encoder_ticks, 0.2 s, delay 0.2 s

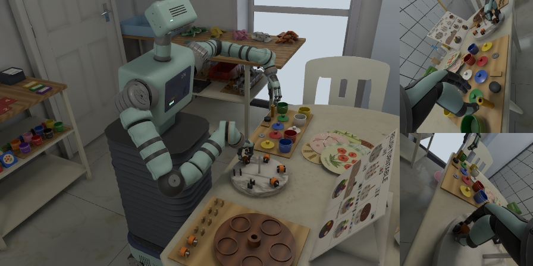R joints 46 29 -54 117 62 -84 42, 388 29 792, 0 0 -100, 49 87 0, 13, tips 13 21 105, 13 55 105, 5 38 53. L joints -25 74 27 113 116 -66 -19, 358 451 860, 0 0 -100, -79 62 0, 32, tips 13 -18 104, 20 -62 105, 5 -62 105. Torso joints 203. Base. Camera 819 -1021 1637, -44 72 -53, 87 48 -7
2577,2378,1428,3379,2748,1088,2530,13,13,21,105,13,55,105,5,38,53,1768,2887,2353,3331,3372,1295,1834,32,13,-18,104,20,-62,105,5,-62,105,203,0,0,2048

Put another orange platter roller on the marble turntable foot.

2591,2384,1433,3387,2773,1078,2530,17,13,18,105,12,58,106,5,37,54,1768,2887,2354,3332,3372,1295,1834,32,13,-18,104,20,-61,105,5,-62,105,203,0,0,2048
